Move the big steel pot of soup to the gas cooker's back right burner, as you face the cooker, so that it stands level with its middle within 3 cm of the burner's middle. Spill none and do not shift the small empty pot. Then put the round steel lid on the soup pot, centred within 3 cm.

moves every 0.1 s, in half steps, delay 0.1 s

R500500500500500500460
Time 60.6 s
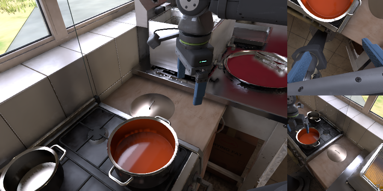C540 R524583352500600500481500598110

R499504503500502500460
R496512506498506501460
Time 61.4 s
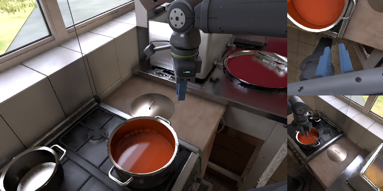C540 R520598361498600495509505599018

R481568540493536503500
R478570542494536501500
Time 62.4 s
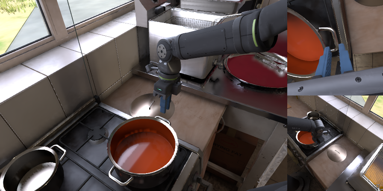C540 R511627378491599487556516582018

hold
R500500500
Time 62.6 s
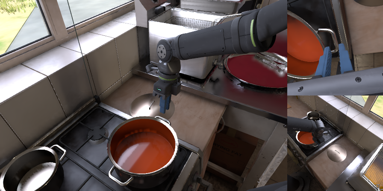C540 R511627378491599487556516582018

R499508498
R498518496500502500500
R497530493
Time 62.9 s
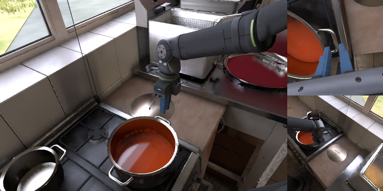C540 R511628377491599487556516582018

R495540494502502499500
R495546494
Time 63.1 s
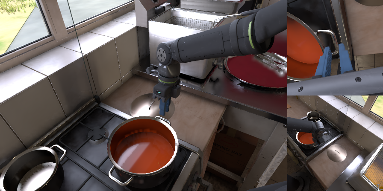C540 R510632377491599487556516581018

R495548494
R497546493
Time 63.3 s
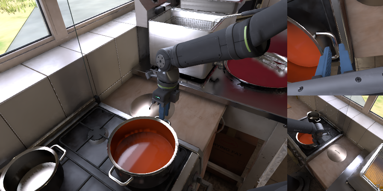C540 R510637376491599488557515581018

R497546493
R495546494
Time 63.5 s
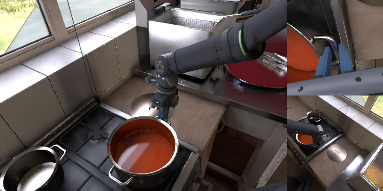C540 R509642375491599488557515581018

R496544495
R498536496
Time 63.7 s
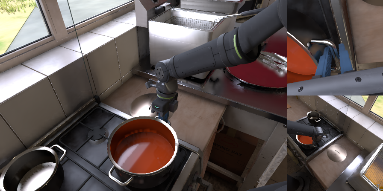C540 R509646375491599488557515581018

R498524496
R499512498
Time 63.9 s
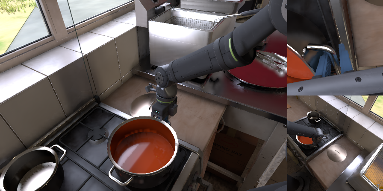C540 R509650374491599488557515581018

hold
R500500500
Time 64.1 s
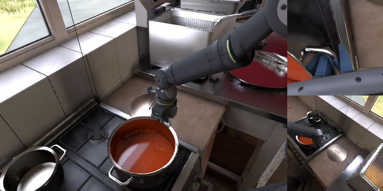C540 R509651374491599488557515581018

hold
R500500500500500500482
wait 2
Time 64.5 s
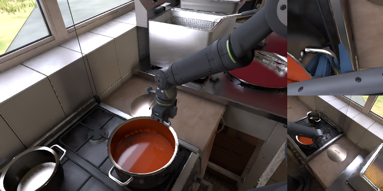C540 R509651374491599488557515581018

hold
hold
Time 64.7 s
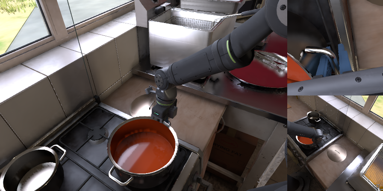C540 R509651374491599488557515581011

hold
hold
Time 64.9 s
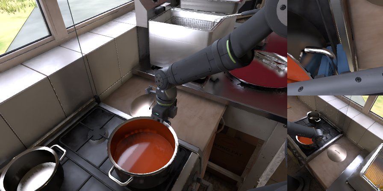C540 R509651374491599488556515581011

hold
R496496495490504507500
